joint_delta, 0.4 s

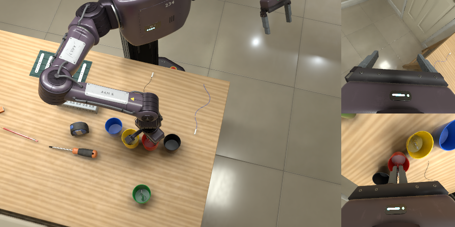R joints 110 44 -119 111 -71 8 47, 446 -198 897, 0 0 -100, -96 -30 0, 5. L joints 140 9 88 143 84 5 -52, 292 449 1035, 67 0 -74, 14 -98 12, 110. Torso joints 703. Base. Camera 850 -345 2236, -32 18 -93, 45 89 2

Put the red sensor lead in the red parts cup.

R432480461467570442486495 L501500499500500501500500
